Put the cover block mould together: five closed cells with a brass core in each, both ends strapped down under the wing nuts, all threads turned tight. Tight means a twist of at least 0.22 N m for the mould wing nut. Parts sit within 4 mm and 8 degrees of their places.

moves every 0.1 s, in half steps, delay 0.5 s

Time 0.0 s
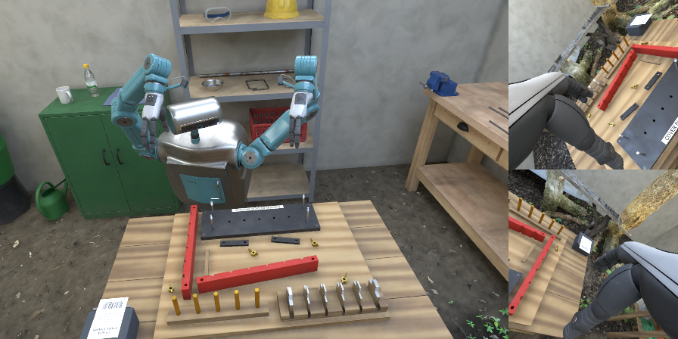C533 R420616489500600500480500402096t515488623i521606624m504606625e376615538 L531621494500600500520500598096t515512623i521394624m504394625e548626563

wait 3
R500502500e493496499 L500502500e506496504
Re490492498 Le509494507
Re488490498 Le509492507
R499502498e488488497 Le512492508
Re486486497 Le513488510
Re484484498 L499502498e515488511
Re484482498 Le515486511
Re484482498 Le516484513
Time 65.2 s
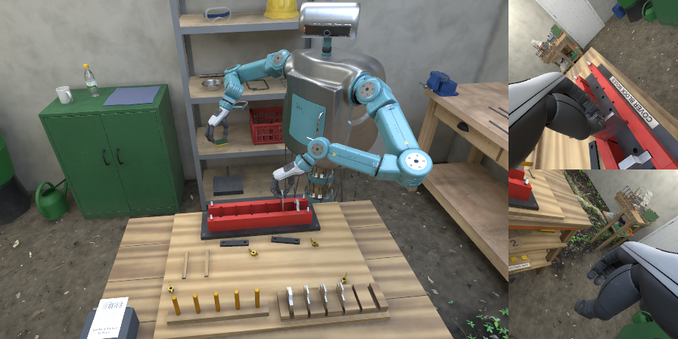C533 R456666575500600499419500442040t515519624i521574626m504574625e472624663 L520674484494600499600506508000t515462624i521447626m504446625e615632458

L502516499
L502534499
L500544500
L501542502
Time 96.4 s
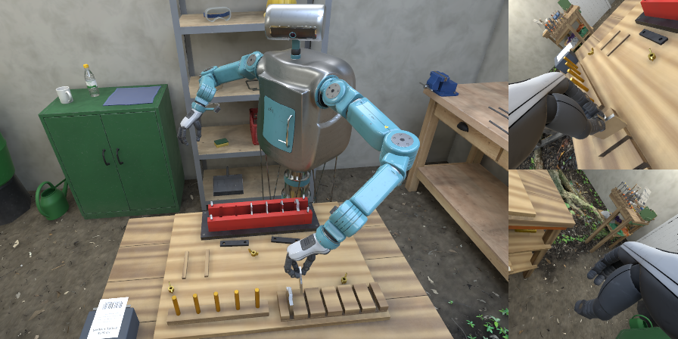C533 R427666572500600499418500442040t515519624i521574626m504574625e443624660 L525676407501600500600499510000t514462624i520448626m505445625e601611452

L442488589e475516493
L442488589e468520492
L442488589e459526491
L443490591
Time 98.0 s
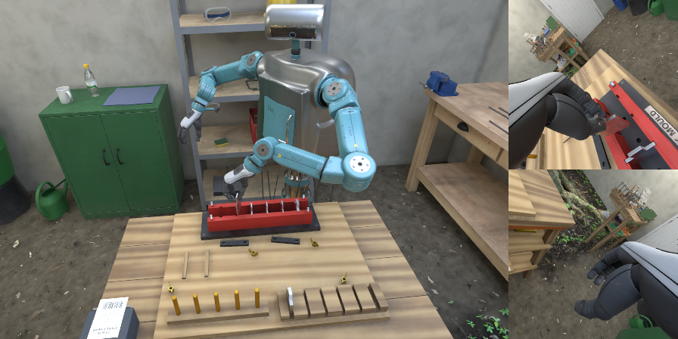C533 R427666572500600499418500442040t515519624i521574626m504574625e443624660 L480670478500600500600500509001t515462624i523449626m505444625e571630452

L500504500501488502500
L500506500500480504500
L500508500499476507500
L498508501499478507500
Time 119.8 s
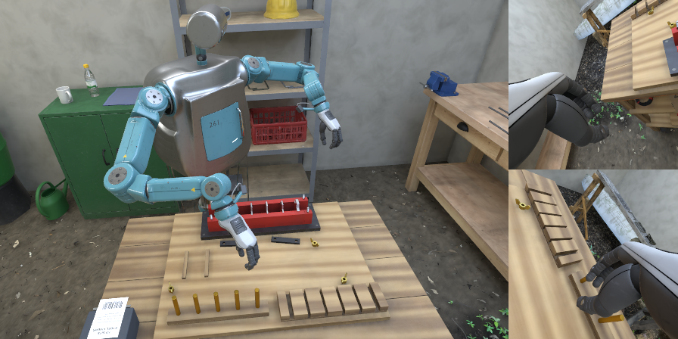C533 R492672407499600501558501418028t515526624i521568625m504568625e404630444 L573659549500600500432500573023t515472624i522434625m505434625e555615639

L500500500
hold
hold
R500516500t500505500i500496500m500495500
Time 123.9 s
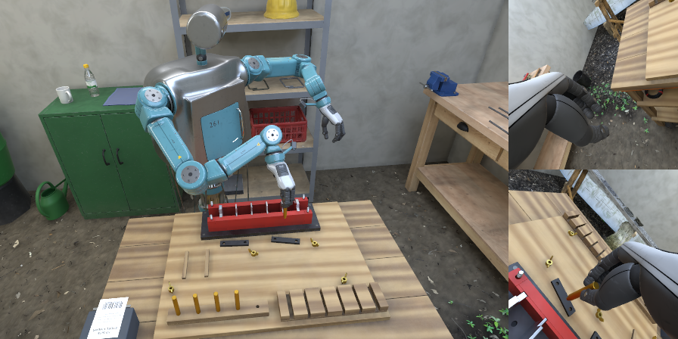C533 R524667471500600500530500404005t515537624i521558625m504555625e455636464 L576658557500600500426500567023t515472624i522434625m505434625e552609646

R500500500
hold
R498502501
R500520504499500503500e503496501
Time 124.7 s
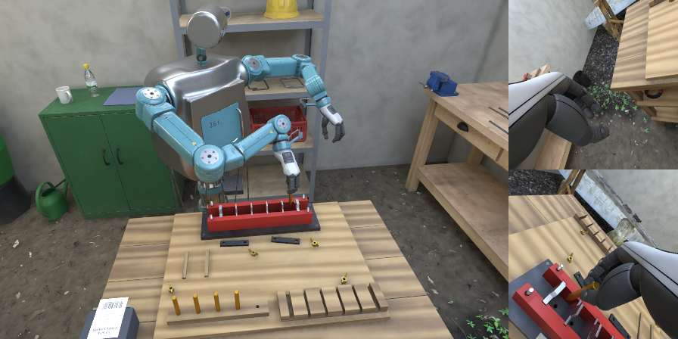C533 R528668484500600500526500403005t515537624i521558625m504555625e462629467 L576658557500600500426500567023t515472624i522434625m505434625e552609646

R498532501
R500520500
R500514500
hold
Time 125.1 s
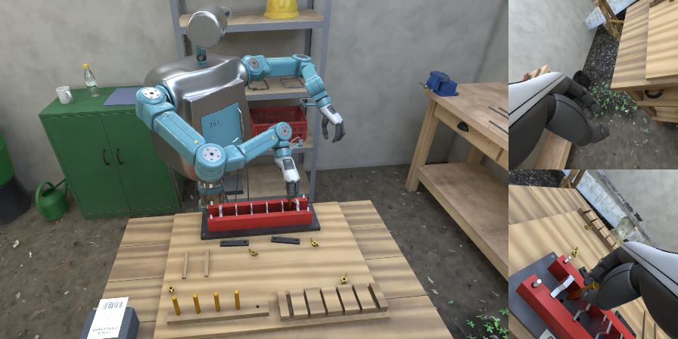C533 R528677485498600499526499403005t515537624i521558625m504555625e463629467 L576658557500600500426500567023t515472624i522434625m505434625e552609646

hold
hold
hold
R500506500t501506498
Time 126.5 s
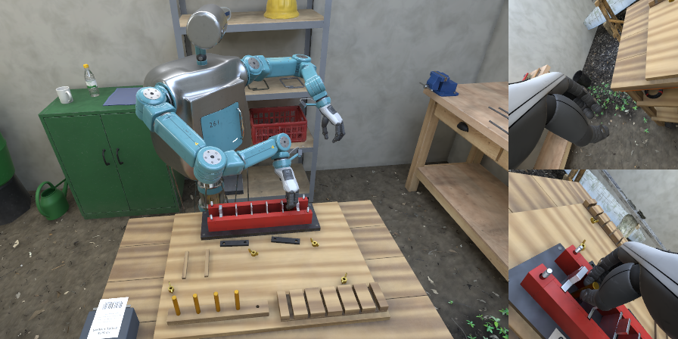C533 R528685485498600499526499403005t516537624i521558625m504555625e462632468 L576658557500600500426500567023t515472624i522434625m505434625e552609646

R499476498t500494500i500506500m500507500
R497460493t500491500i500508500m500511500
R486454467500498500500i500506500
R471460436500496500500
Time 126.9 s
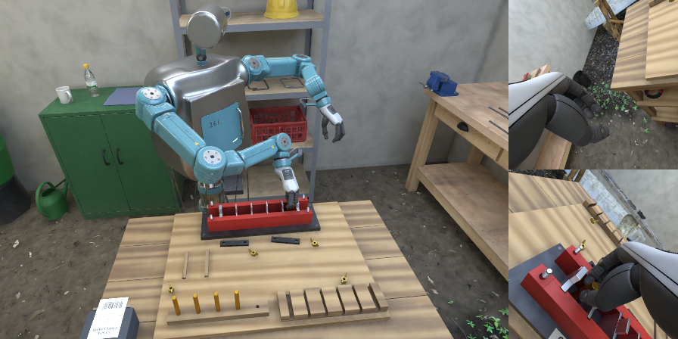C533 R528685485498600499526499403008t516535624i521560625m504557625e462632468 L576658557500600500426500567023t515472624i522434625m505434625e552609646

R461476412500494500500e438476431
R456492401500492500500e427478431
R455496398500492500500e419480436
R453498398502492499500e416482444
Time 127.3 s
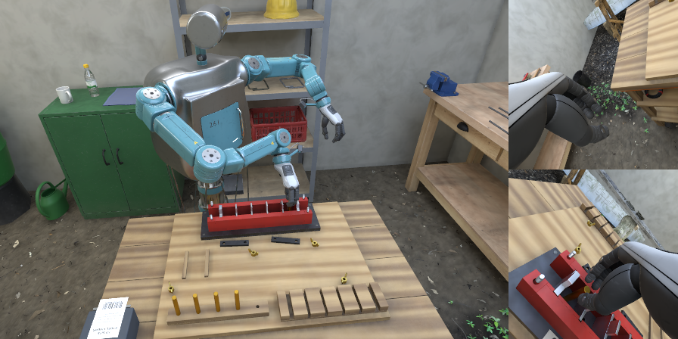C533 R527678482498600499526499404025t516527624i521567625m504567625e461629465 L576658557500600500426500567023t515472624i522434625m505434625e552609646

R453498398502492499500e417482452
R455498398500492500500e418482461
R455496398500492500500e421480468
R455496398500492500500e422480474
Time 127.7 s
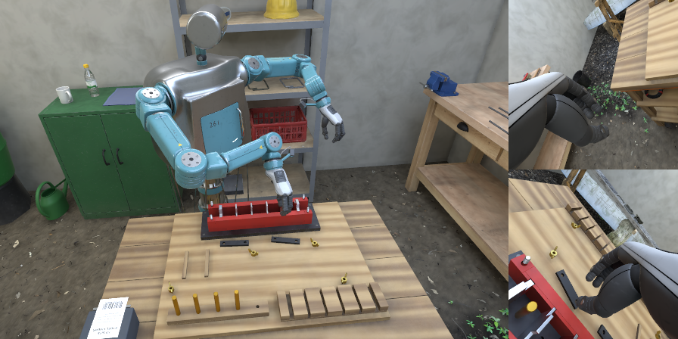C533 R519675465498600498531499405028t516526624i521568625m504568625e450625454 L576658556500600500426500567023t515472624i522434625m505434625e552609646

R455498398500492500500e429480480
R455498398499492498500e433482485
R455498398501492497500t499500500e437482490
R453498398502492499500
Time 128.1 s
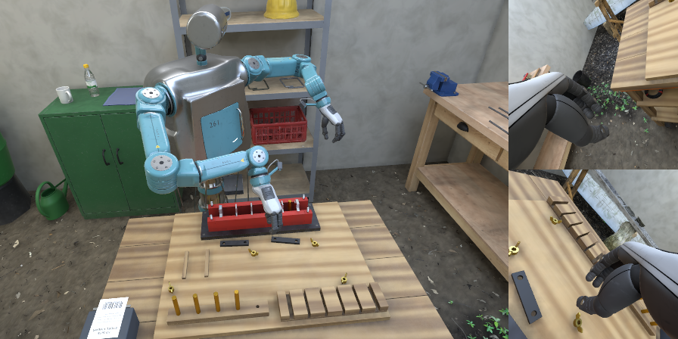C533 R509675443499600499536500407028t516526624i521568625m504568625e433622444 L576658556500600500426500567023t515472624i522434625m505434625e552609646

R453498398500492500500
R456498399500492500500
R458498405499492498500
R462502414499494498500
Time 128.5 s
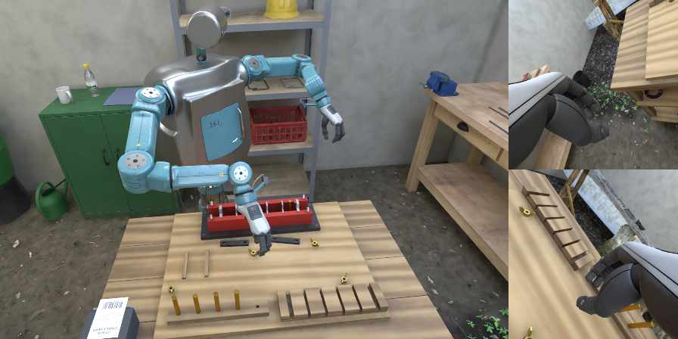C533 R498674419499600500543500410028t516526624i521568625m504568625e414616439 L576658557500600500426500567023t515472624i522434625m505434625e552609646

R473514442
R488522472500498500500
R497518493
hold
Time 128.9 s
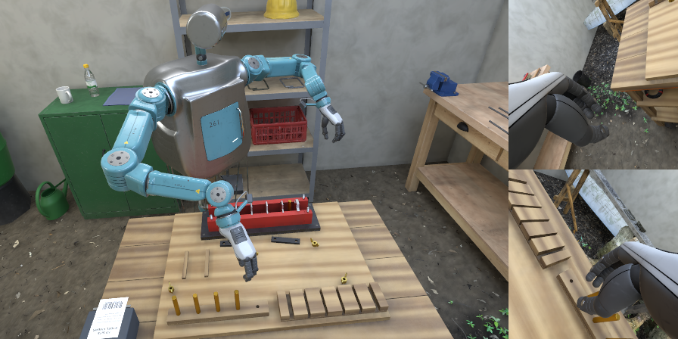C533 R488673398500600500548500412028t515525624i521568625m504568625e406614439 L576658557500600500426500567023t515472624i522434625m505434625e552608646

hold
hold
R501516502t500505500i500496500m500495500
R503530501
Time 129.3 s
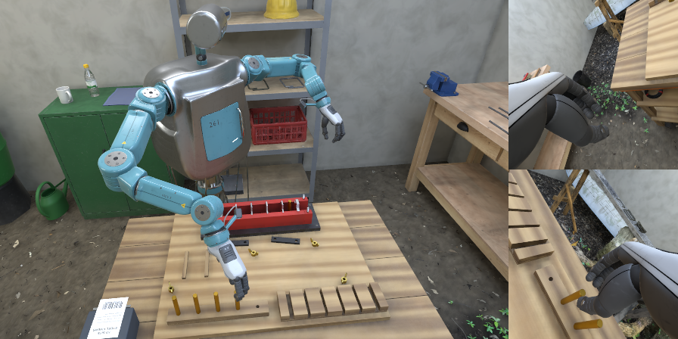C533 R484677390500600500550500413028t515525624i521568625m504568625e406615439 L576658557500600500426500567023t515472624i522434625m505434625e552608646

R503536501t500505500m500495500e509508501
R500530500t500504500i500496500m500495500
R499518498t500504500i500496500m500495500
Rt500504500i500496500m500495500
Rt500504500i500496500m500495500
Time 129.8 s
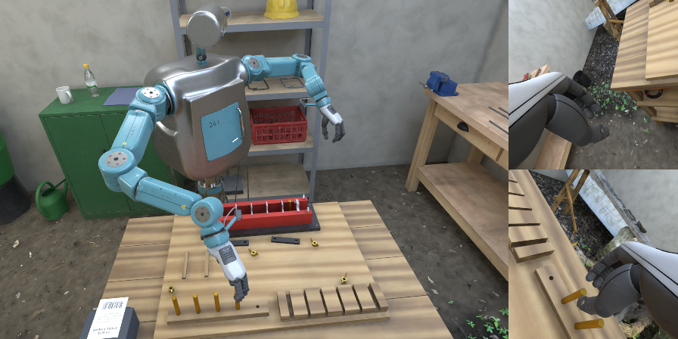C533 R484678390500600500550500413026t515526624i521568625m504568625e406616439 L576658557500600500426500567023t515472624i522434625m505434625e552608646

Rt500504500i500496500m500495500
Rt500504500i500496500m500495500
Rt500499500m500495500
Rt500503499i500499499m500499499
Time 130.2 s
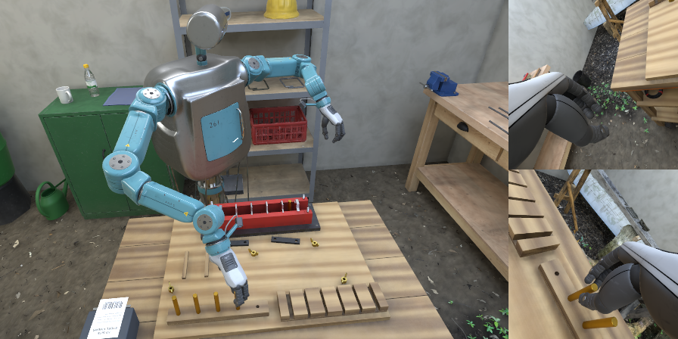C533 R484684390500600500550500413013t515533624i521562625m504560625e407617440 L576658556500600500426500567023t515472624i522434625m505434625e552609646

R500502500t501508498i499497499
Rt501507498i500499499
Rt500506498i500497499m500499499
R500496500m500498499
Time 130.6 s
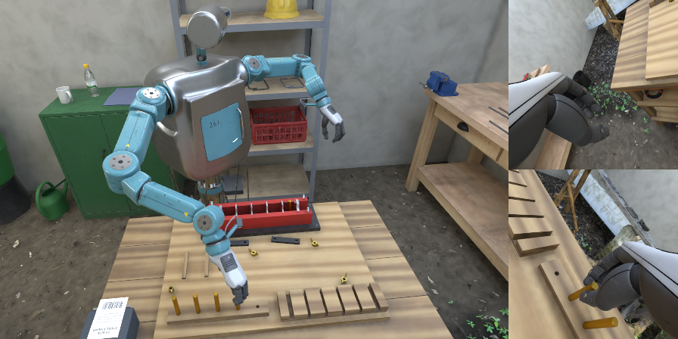C533 R484684390500600500550500413006t515535625i521558626m504555626e407617440 L576658557500600500426500567023t515472624i522434625m505434625e552609646

R501486502
R502468504i499496499
R504456514
R514458544500504500500
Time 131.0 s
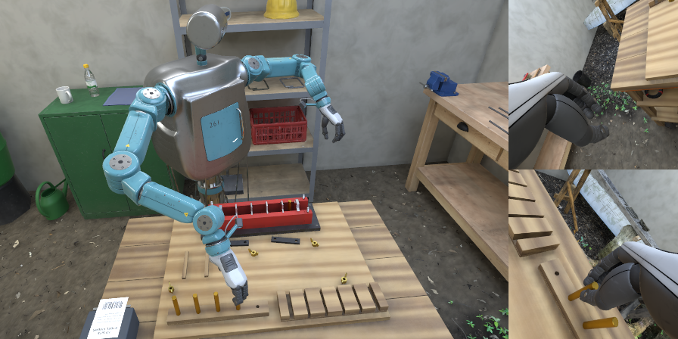C533 R484684390500600500550500413005t515537624i521558625m504555625e407617440 L576658557500600500426500567023t515472624i522434625m505434625e552609646

R524468579500508500500t500506498i500495498
R531476600500508500500m500498499
R533484605500508500500e517500499
R534488607500508500500t501507498e530502500
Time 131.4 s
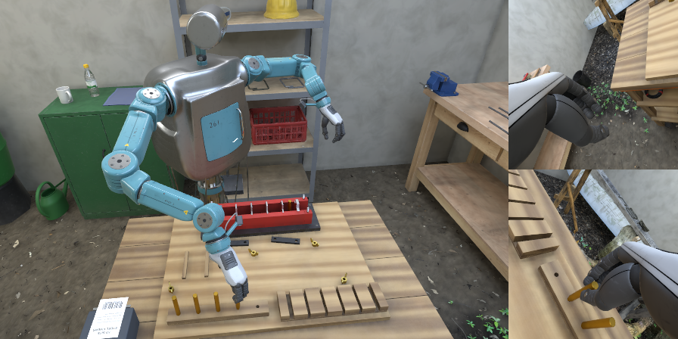C533 R485680390500600500550500413005t515537624i521558625m504555625e406615439 L576658556500600500426500567023t515472624i522434625m505434625e552609646

R534486607501508502500e539506501
R532486608501508502500e547510504
R534488607501508502500e557512506
R534488607502508499500e563514510
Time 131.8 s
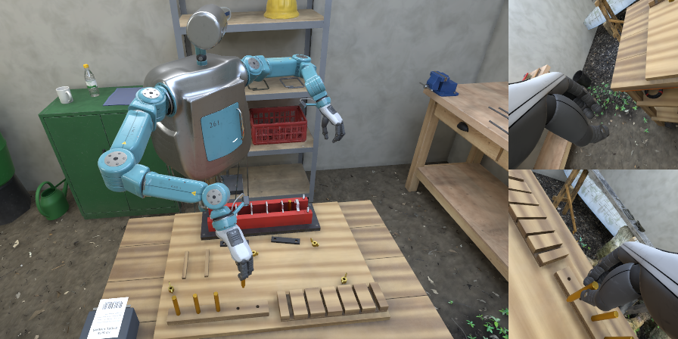C533 R489674404500600500546500411005t515537624i521558625m504555625e406615439 L576658557500600500426500567023t515472624i522434625m505434625e552609646

R532488608502508499500e569514514
R532486606500508500500e578514521
R533488605501508502500e586516529
R534488607501510502500e588516534
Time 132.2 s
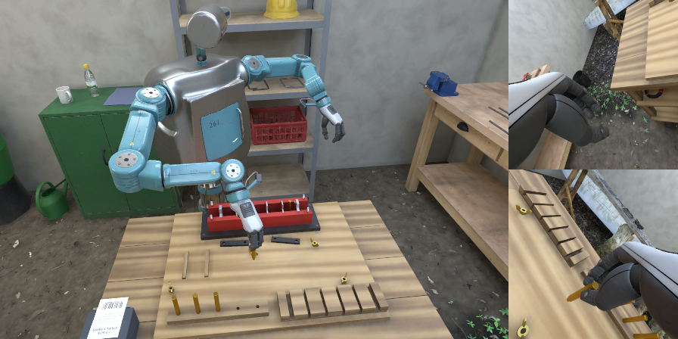C533 R497671430500600499540499408004t515537624i521558625m504555625e417617440 L576658556500600500426500567023t515472624i522434625m505434625e552608646

R534490607500508500500e591504540
R532494602500508500500e588482539
R528498592501508502500e584464539
R521504569e563466532
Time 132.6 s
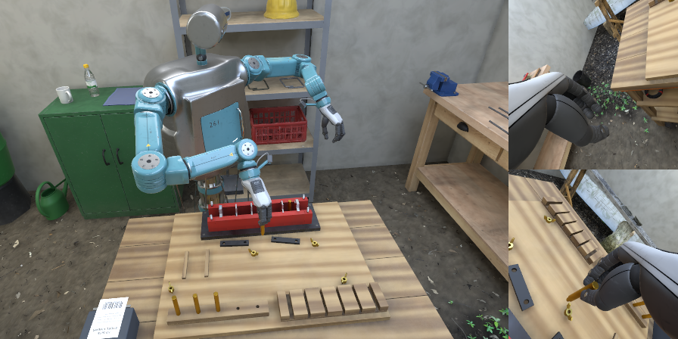C533 R504668450501600500535499406004t515537624i522558625m504555625e428619442 L576658556500600500426500567023t515472624i522434625m505434625e552609646

R515506546500502500500e542474523
R507504521502502499500e520486511
hold
hold
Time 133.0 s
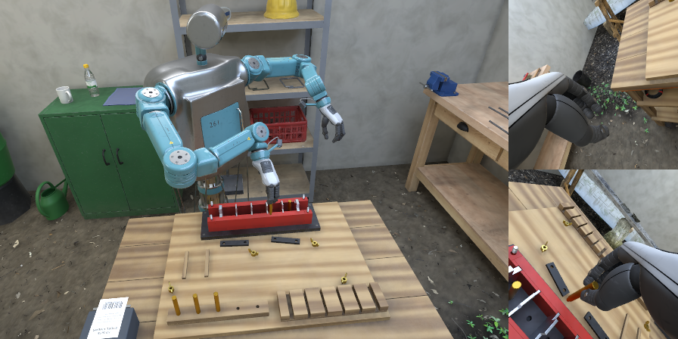C533 R511667474500600500528500404004t515537624i522558625m504555625e451617452 L576658557500600500426500567023t515472624i522434625m505434625e552609646

hold
hold
R499520503495500498500e503500503
R497542503492500497500e510496509
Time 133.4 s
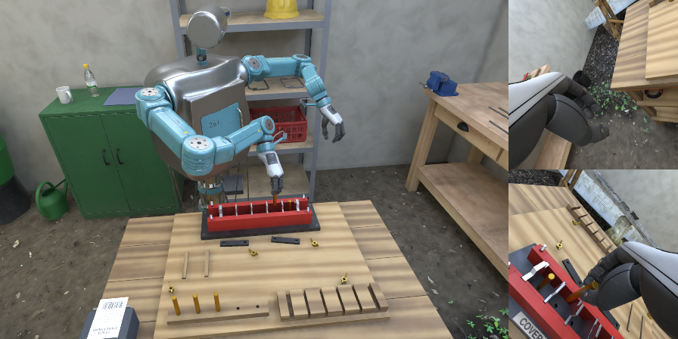C533 R514668483500600500526500403004t515537624i522558625m504555625e457614455 L576658557500600500426500567023t515472624i522434625m505434625e552609646

R497556503e513492510
R498560501e510500509
R500548500e505510507
R500532500
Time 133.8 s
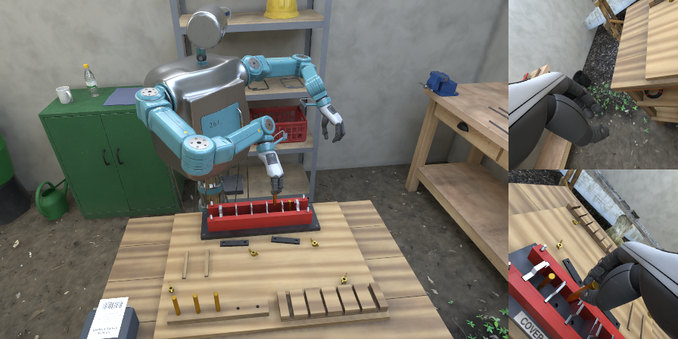C533 R514669483500600499526499403004t515537624i522558625m504555625e457614455 L576658556500600500426500567023t515472624i522434625m505434625e552609646

R500520500
R500514500
R500506500
hold
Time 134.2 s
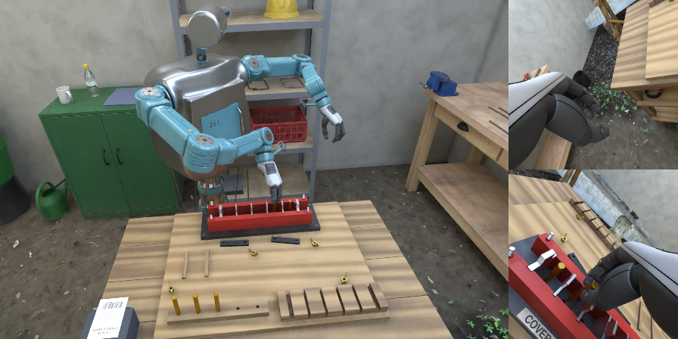C533 R514681483501600497526496403004t515537624i522558625m504555625e459614457 L576658557500600500426500567023t515472624i522434625m505434625e552609646

hold
hold
hold
R500506500
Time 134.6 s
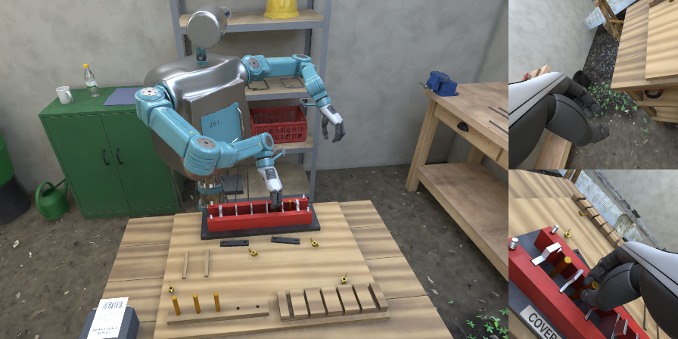C533 R514684483501600497526497403004t515537624i522558625m504555625e459616458 L576658557500600500426500567023t515472624i522434625m505434625e552609646

R500512500
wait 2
R500500500
hold
Rt500505499i499496499
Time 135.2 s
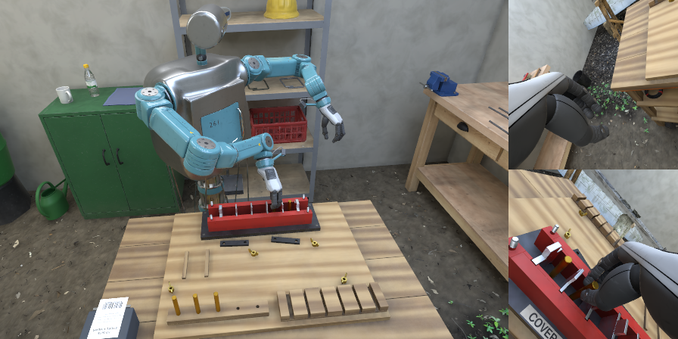C533 R514684483501600497526497403004t515537624i522558625m504555625e459617458 L576658557500600500426500567023t515472624i522434625m505434625e552608646

Rt500502500i500499500m500499500
R500498500t500499500i500501500m500501500
Rt500499500i500501500m500502500
Rt500498500i500502500m500502500
Rt500498500i500502500m500503500
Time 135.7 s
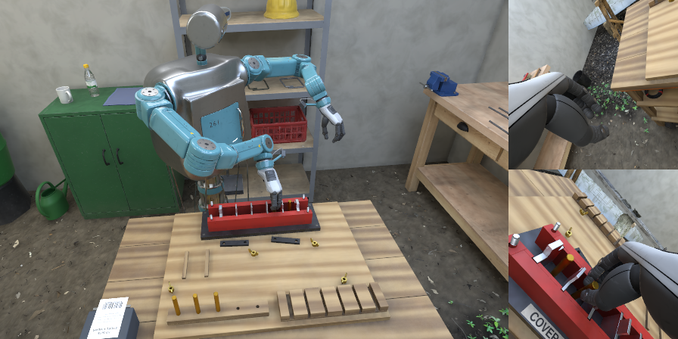C533 R514685483501600497526497403004t515537624i521558625m504555625e459617458 L576658557500600500426500567023t515472624i522434625m505434625e552608646

R500496500t500494500i500506500m500507500
R500478500t500491500i500508500m500511500
R497458493i500506500
R486454467500498500500
R471460436500494500500e449460452
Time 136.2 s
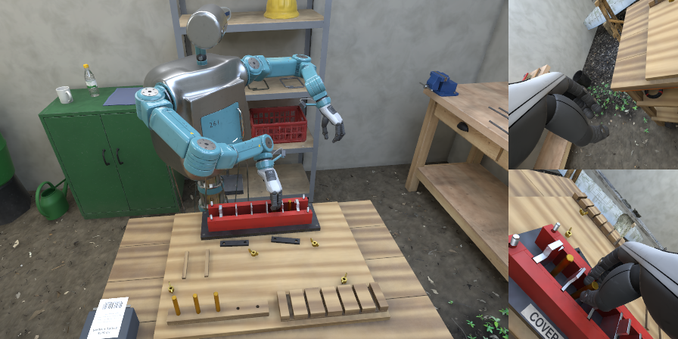C533 R514685483501600497526497403008t515535624i521560625m504556625e459617458 L576658557500600500426500567023t515472624i522434625m505434625e552609646

R461476412500492500500e428460441
R456490401501492502500e413470443
R456496399501492502500e407478450
R455496398500492500500e404478458
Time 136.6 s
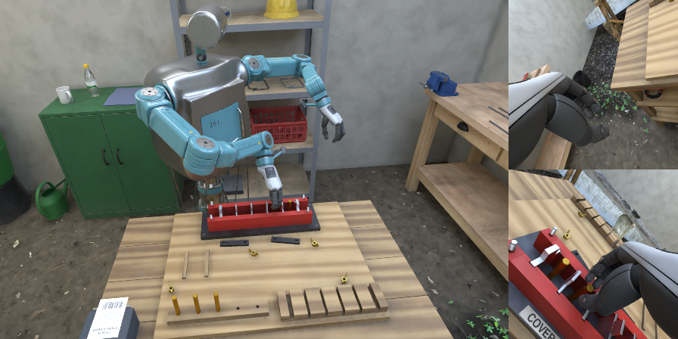C533 R513681483501600497526497403024t515527624i521567625m504566625e459615457 L576658557500600500426500567023t515472624i522434625m505434625e552609646

R455498398502492499500e404482467
R455498398503492501500e405484475
R455498398501492502500e408486482
R455498398500492500500e413486489
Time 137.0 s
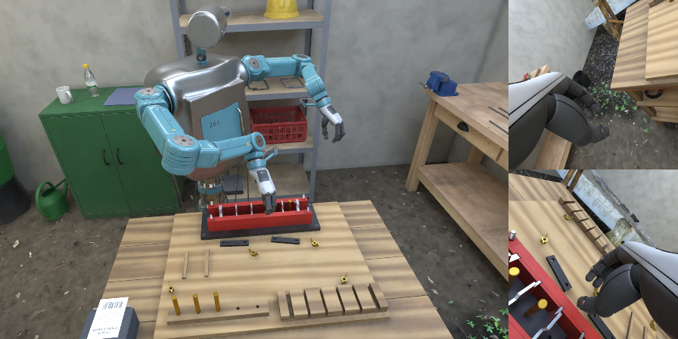C533 R505675463501600497531497405027t515526624i521568625m504568625e439606443 L576658556500600500426500567023t515472624i522434625m505434625e552608646

R455498398500492500500e420490495
R455498398500492500500e430490499
R455496398500494500500
R454498400500494500500
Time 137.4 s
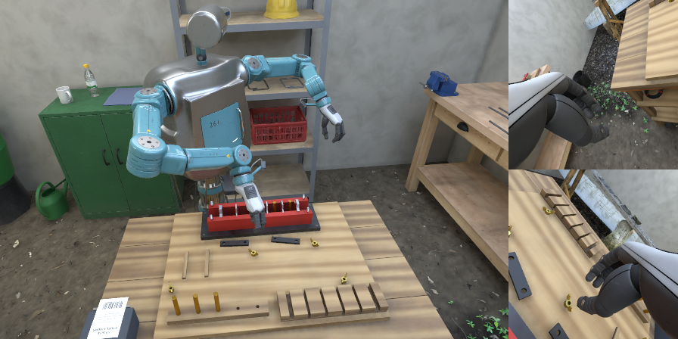C533 R495675442501600499537498407027t515526624i521568625m504568625e419603438 L576658556500600500426500567023t515472624i522434625m505434625e552608646

R456498399500492500500
R456498399501492502500
R457498403501492502500
R462500414500492500500e492492501
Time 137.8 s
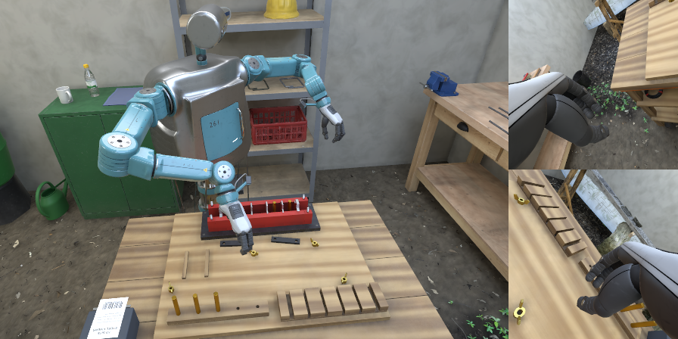C533 R486674423501600499542499409027t515526624i521568625m504568625e407601437 L576658557500600500426500567023t515472624i522434625m505434625e552609646

R474512444e500498500
R488522472
R496522491
hold
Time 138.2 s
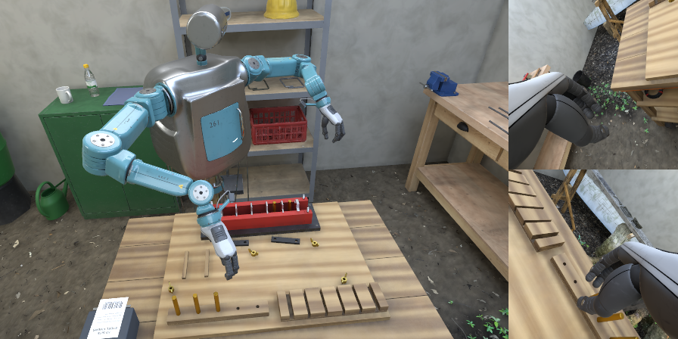C533 R476674402500600500547500412027t515526624i521568625m504568625e397601438 L576658557500600500426500567023t515472624i522434625m505434625e552609646

hold
hold
R501514502t501505500i500495500m500495500
R501528502
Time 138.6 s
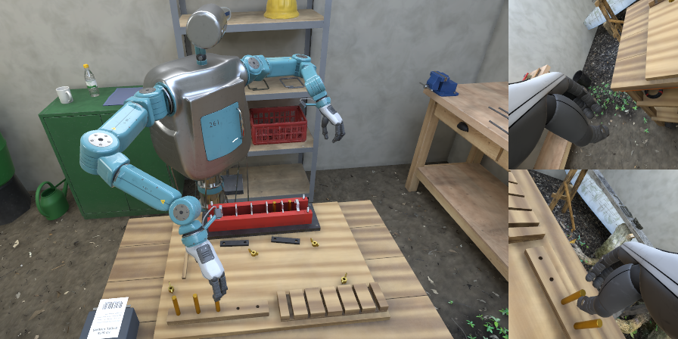C533 R471676389500600500550500413027t515526624i521568625m504568625e396601439 L576658557500600500426500567023t515472624i522434625m505434625e552608646

R501534502t500505500i500495500m500495500
R501530502t500504500i500495500m500495500
R500520500t500504500i500495500m500495500
Rt500504500i500495500m500495500
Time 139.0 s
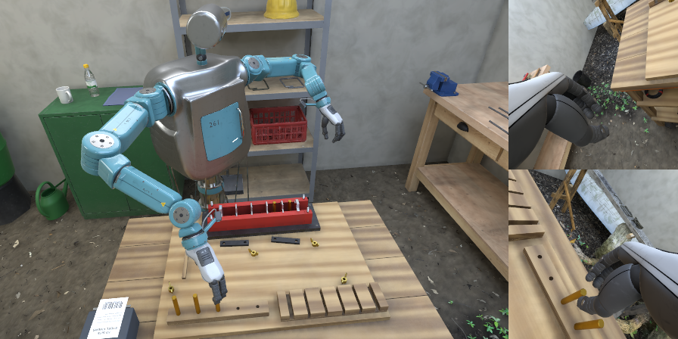C533 R471677388500600500550500413027t515526624i521568625m504568625e397602438 L576658557500600500426500567023t515472624i522434625m505434625e552608646

Rt500504500i500495500m500495500
Rt500504500i500495500m500495500
Rt500501500i500494500m500495500
Ri499498500m500499500
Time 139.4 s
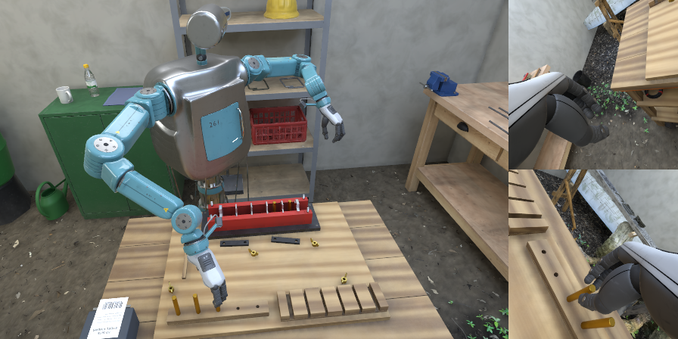C533 R471683389500600500550500413016t515531624i521562625m504562625e399604438 L576658557500600500426500567023t515472624i522434625m505434625e552608646

Rt500506498i499497498m500499499
Rt501510497i499496498
R498496501
R501486502i500495498m500497499
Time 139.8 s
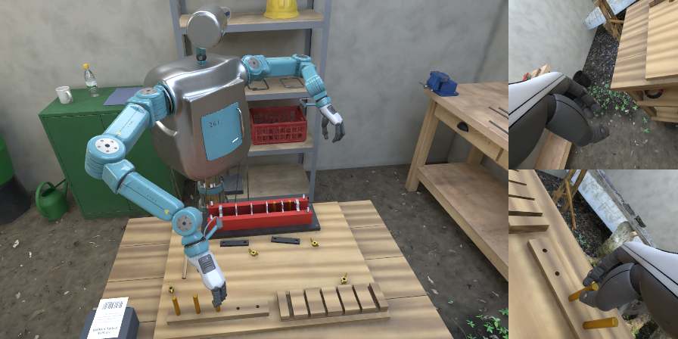C533 R471684389500600500550500413006t515535625i522556626m504556626e399604438 L576658557500600500426500567023t515472624i522434625m505434625e552608646

R502470506i500494498
R504456514
R514456544500504500500
R524468579500506500500
